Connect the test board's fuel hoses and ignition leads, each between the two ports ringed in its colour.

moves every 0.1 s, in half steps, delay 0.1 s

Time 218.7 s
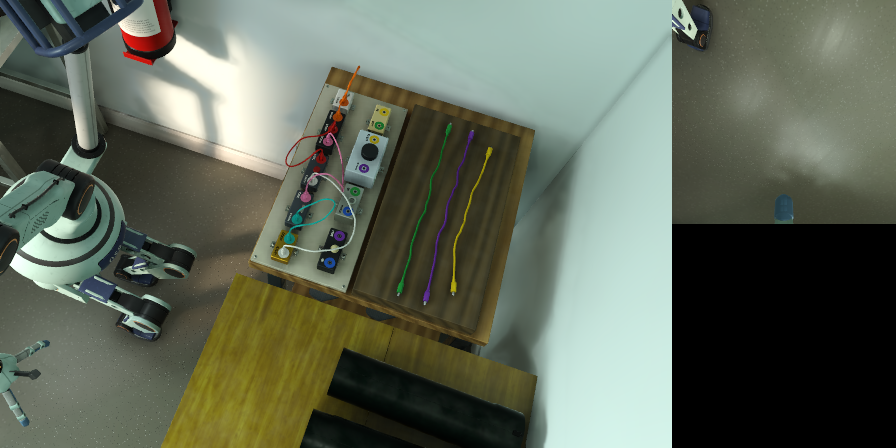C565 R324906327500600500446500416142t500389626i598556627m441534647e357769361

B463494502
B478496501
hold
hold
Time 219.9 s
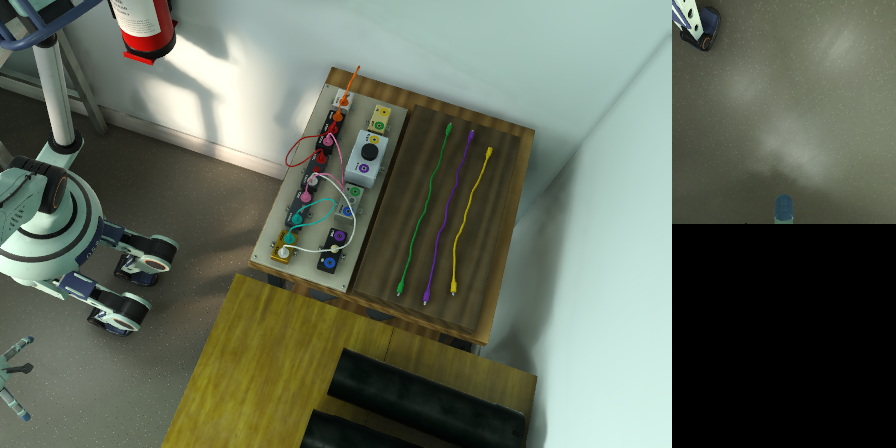C565 R323910326498600503469503405142t500389626i598556627m441534647e347772361

R606546489507436502500
R610550494507436502500
R609552500507438502500
R611554506507438500500
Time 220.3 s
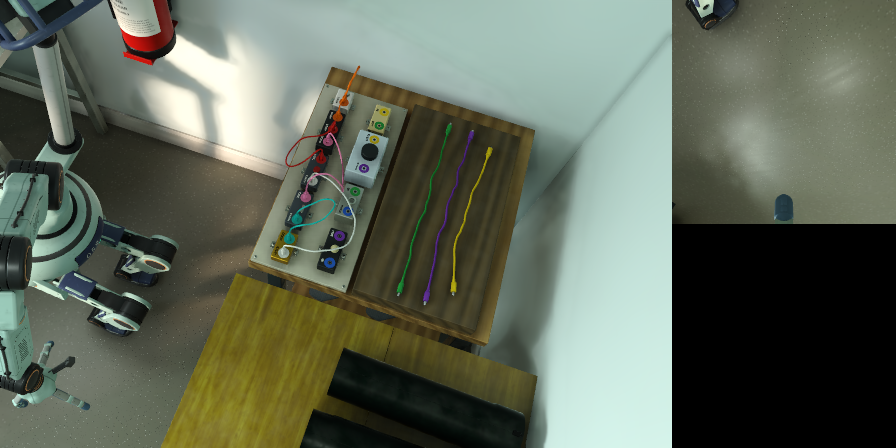C565 R346921325492599507516508402142t500389626i598556627m441534647e363779357

R611556513507438500500
R611556520507438500500
R613556526506438498500
R615558535506438498500
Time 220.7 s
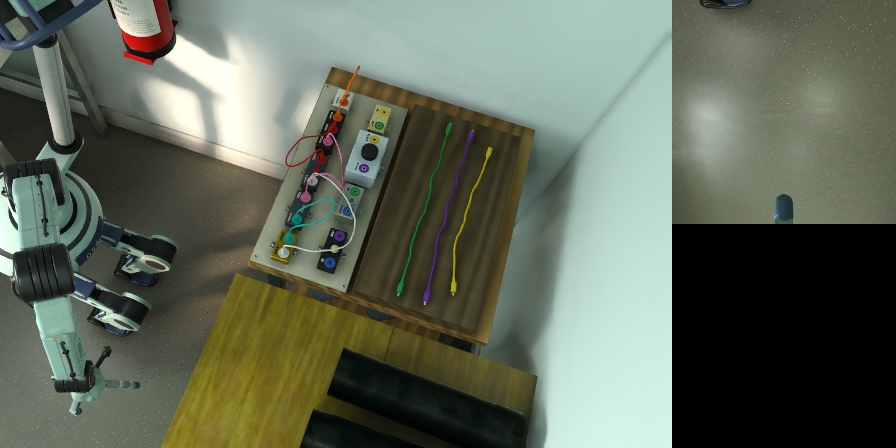C565 R370933328488599508560514421142t500389626i598556627m441534647e379789356

R616562544508436497500
R619564557508432497500
R622568572508428497500
R624572588510424497500
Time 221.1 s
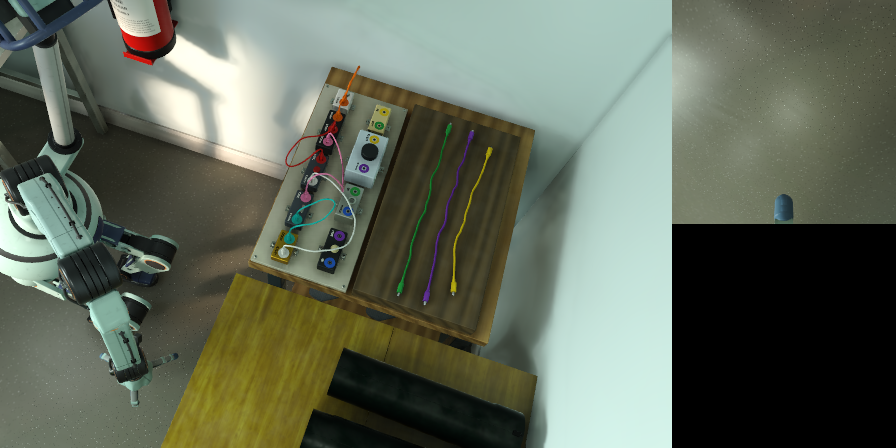C565 R396947339485599507590517461142t500389626i598556627m441534647e397801361

R620578600510422497500
R612580612511422495500
R599580616511426495500
R585582616508434494500
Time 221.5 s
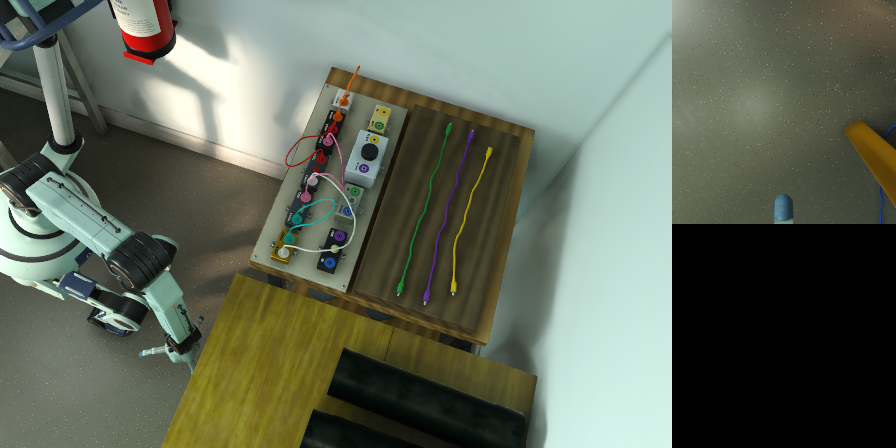C565 R420964361483598505597516519142t500389626i598556627m441534647e416816374

R572584611508442494500
R557586597508456494500
R541588584505468494500
R528596569502476493500
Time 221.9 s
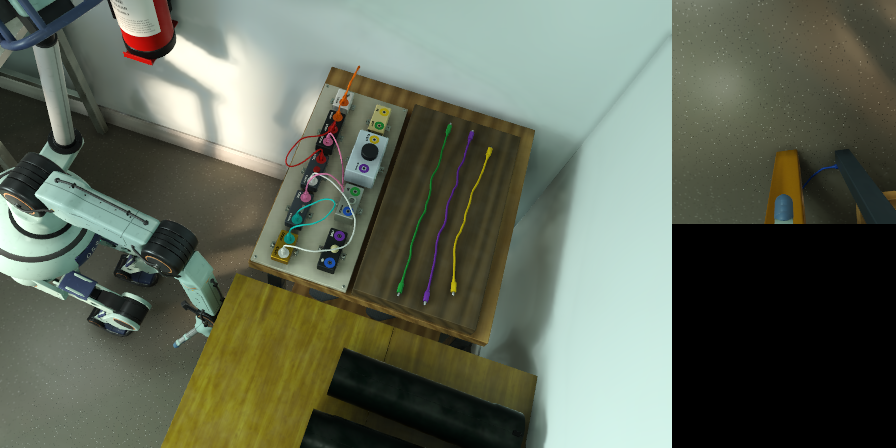C565 R435983384484599504582511556142t500389626i598556627m441534647e428833390

R518604559502484493500
R510612547502488493500
R502612536500492493500
R498606521497496490500
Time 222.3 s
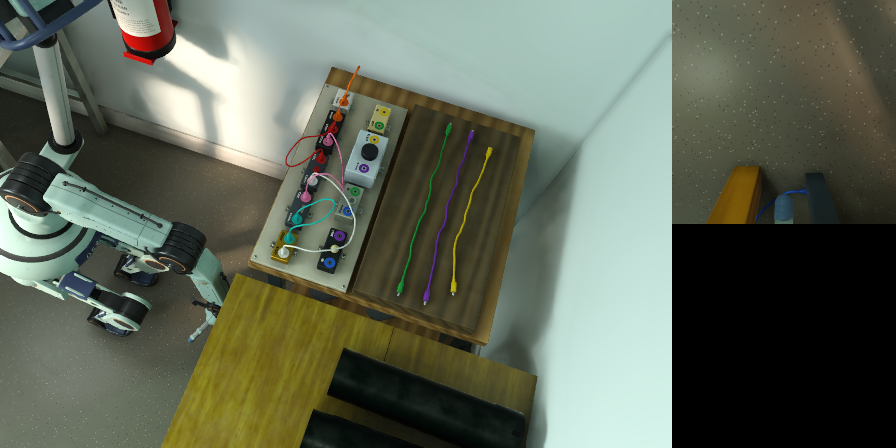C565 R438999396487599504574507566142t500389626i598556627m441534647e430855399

R496596508496500488500
R496588501497500490500
R497582500496500488500
R499566498496502488500
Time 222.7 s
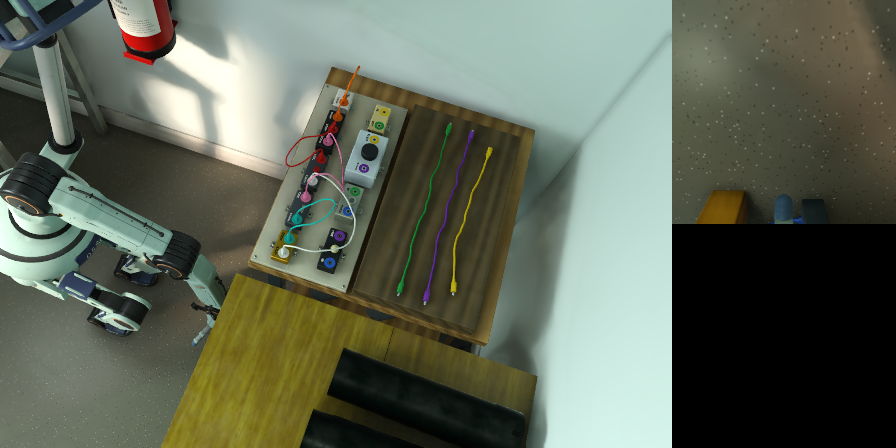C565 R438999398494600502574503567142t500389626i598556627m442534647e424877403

R500552497497502490500
R502534496498500491500
R502522499498500494500
R502510499
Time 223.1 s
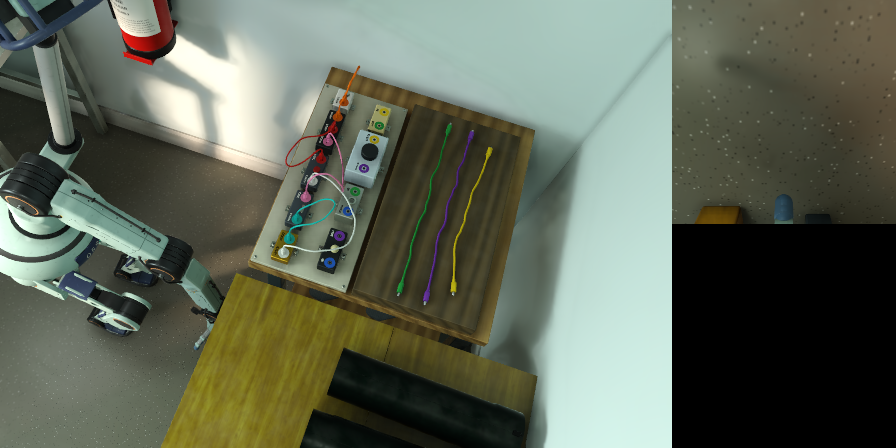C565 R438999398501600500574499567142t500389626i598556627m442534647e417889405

hold
hold
hold
B502500500
B510499500
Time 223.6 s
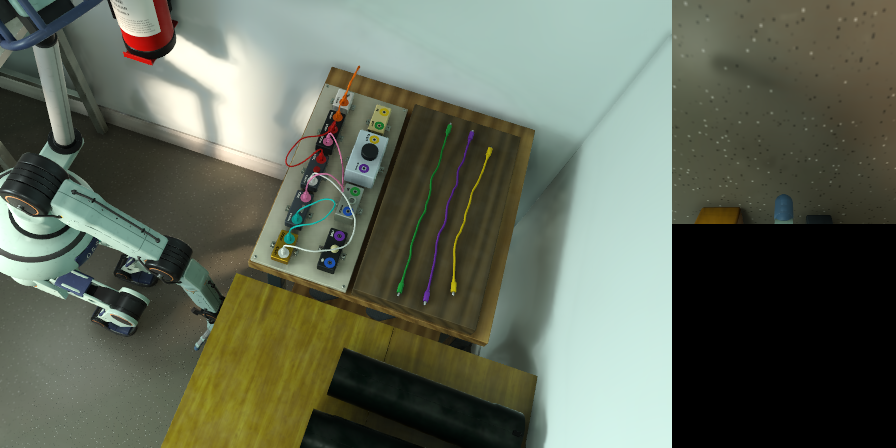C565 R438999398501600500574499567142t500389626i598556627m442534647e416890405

B525498500
B538498500
B543498500
B538498500
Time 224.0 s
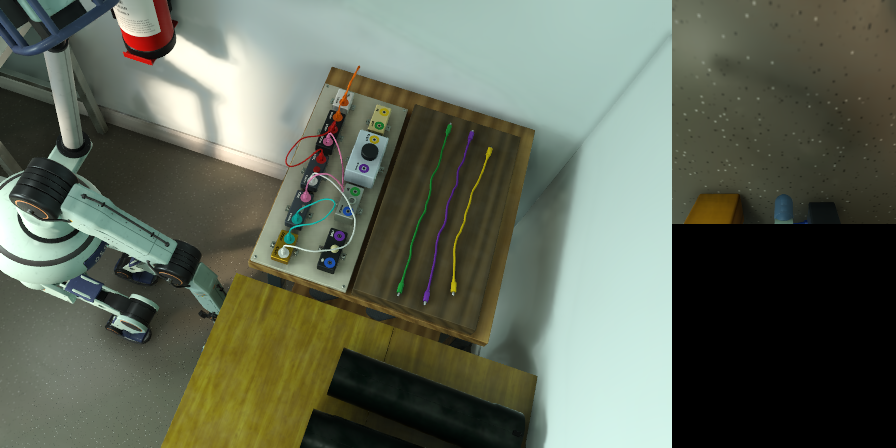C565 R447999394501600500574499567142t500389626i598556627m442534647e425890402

B524498500
hold
hold
hold
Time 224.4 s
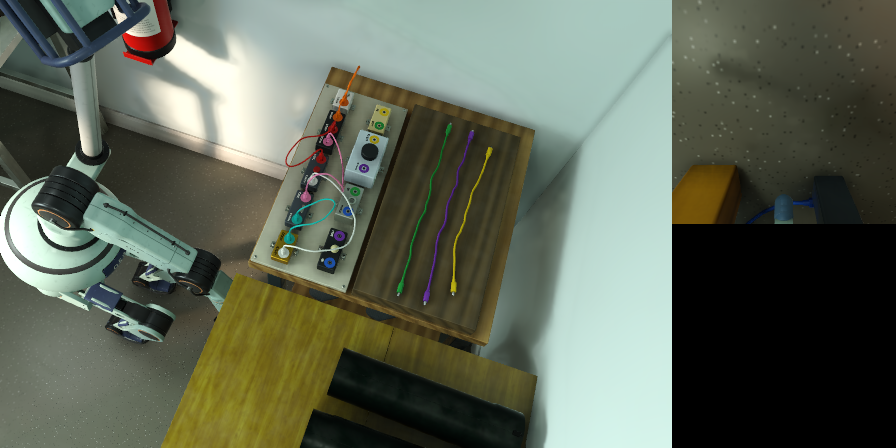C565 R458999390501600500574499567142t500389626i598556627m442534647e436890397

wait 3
Rm501500502
hold
Rm500500501
Rm497501500
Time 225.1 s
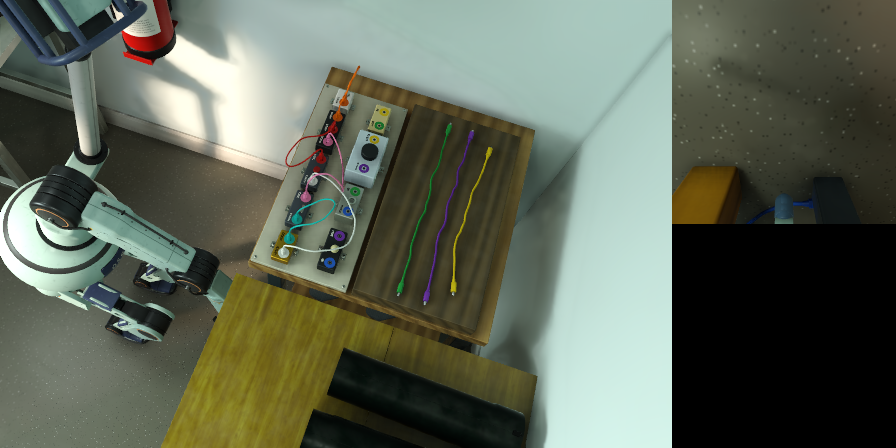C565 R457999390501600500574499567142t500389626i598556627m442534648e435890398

Rm497502500
Rm497502500
Rm497502500
Rm497502500
Rm497502500
Rm497502500
Rm497502499
Rm496502499
R500502500m496502499
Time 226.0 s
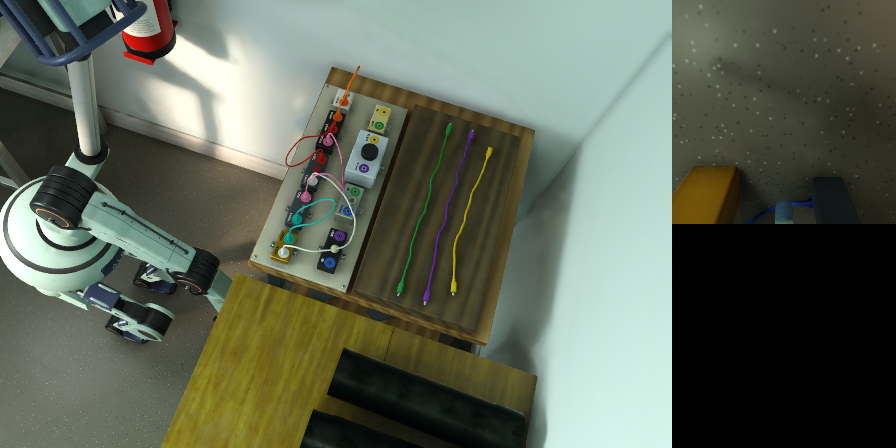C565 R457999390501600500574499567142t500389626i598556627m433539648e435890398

R496508501498500497500
R492518503498500494500m498501500
R488526504497500490500
R488532504496500488500
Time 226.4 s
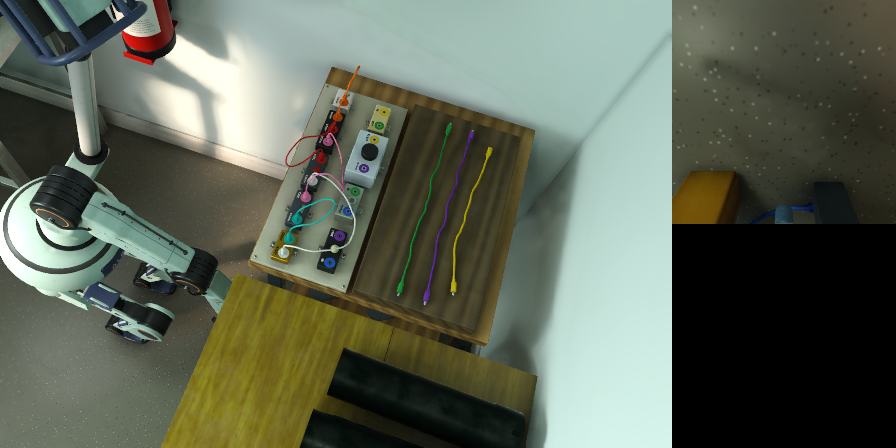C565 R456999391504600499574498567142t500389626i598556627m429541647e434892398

R488532504496500488500
R490526503497500490500
R491518502497500492500
R494512502
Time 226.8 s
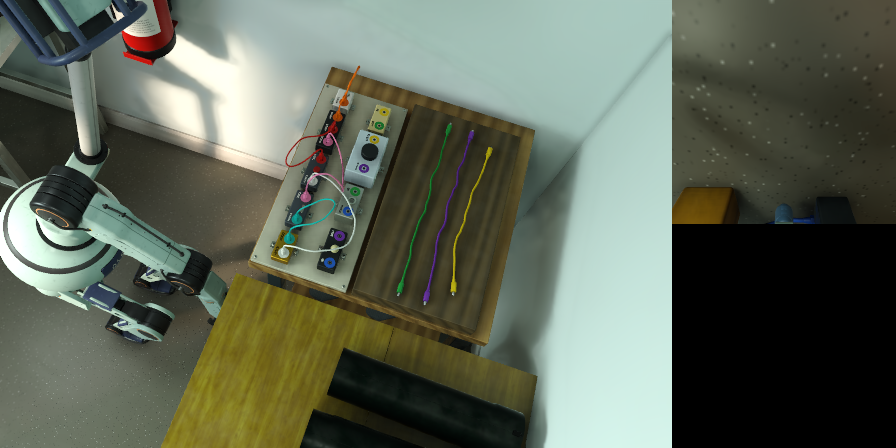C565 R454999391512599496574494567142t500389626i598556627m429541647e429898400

R498506501500500497500
R498504501
hold
hold
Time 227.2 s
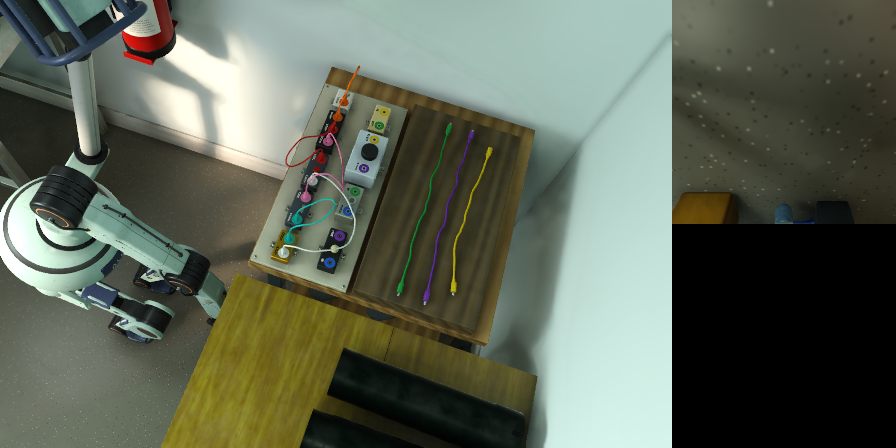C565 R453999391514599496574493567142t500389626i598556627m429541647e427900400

hold
R500500500500500500500 B504500500
B516502500
B529503500
B534504500
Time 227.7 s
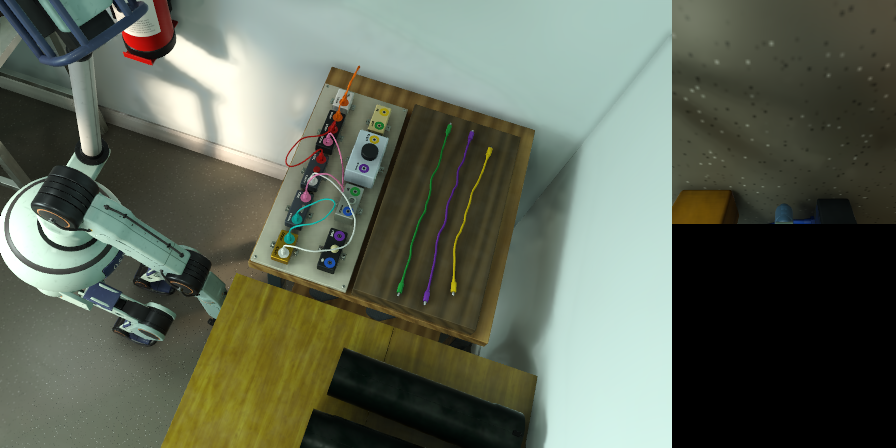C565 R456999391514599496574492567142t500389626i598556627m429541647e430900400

B528503500
B513502500
hold
hold
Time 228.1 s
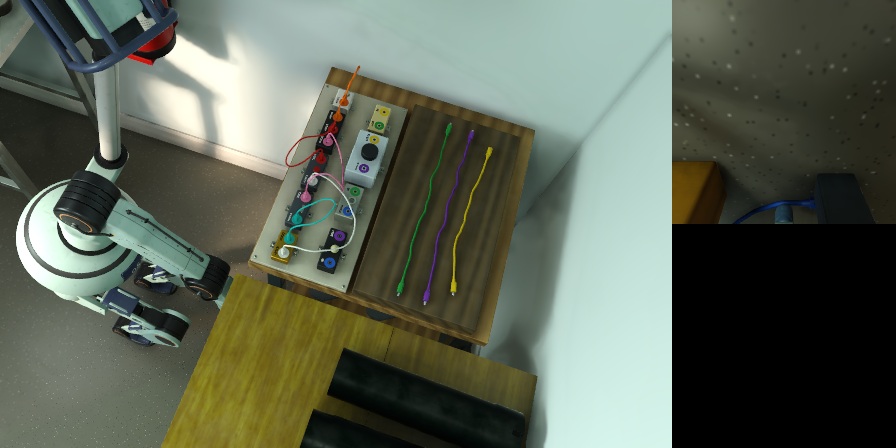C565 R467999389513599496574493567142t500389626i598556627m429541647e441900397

hold
hold
hold
B501500500
B509500500
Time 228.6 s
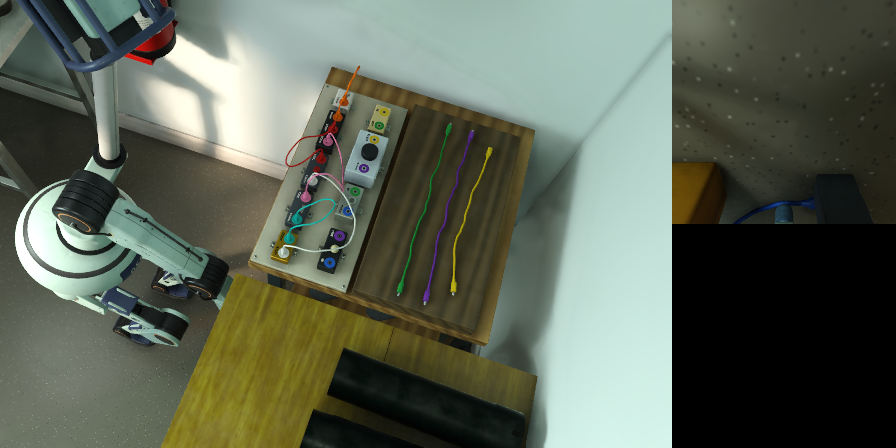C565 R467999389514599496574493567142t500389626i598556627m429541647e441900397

B520499500
B525498500
B518499500
hold
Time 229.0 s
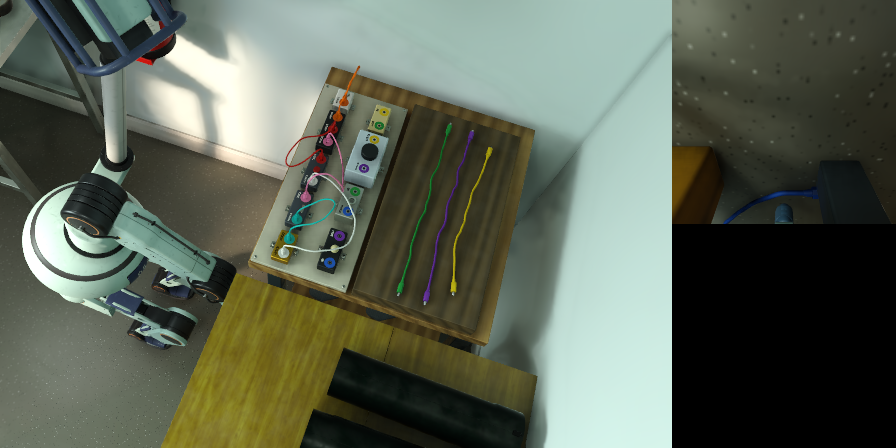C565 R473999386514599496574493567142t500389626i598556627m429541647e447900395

hold
hold
hold
hold
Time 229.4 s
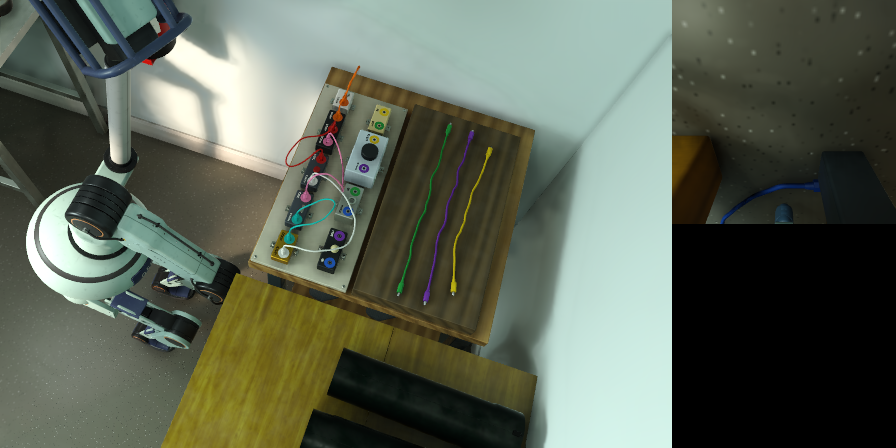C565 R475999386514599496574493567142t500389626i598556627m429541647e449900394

R500504500
R498508501
R497510502
R496512501
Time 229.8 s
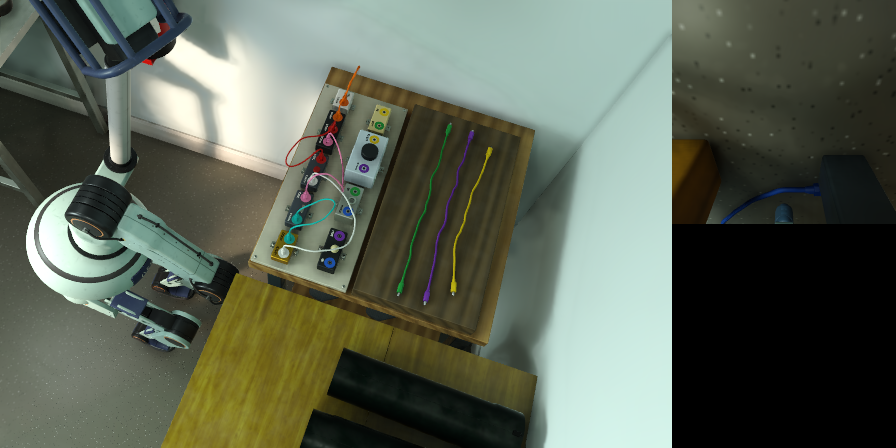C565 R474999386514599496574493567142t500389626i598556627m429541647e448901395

R497512500
R498510501
R498506501
R498504501
